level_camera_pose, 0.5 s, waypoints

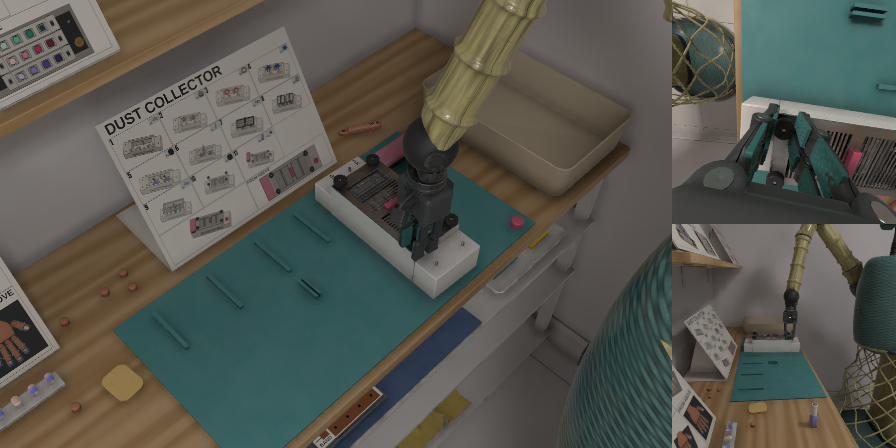R 141 1020 839, 0 100 0, -55 0 83, 24. Base. Camera 1124, 0 76 65, 100 0 0
R535755460500600500445500583024 B500500500

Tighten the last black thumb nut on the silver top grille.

R535755460500600500462500593015
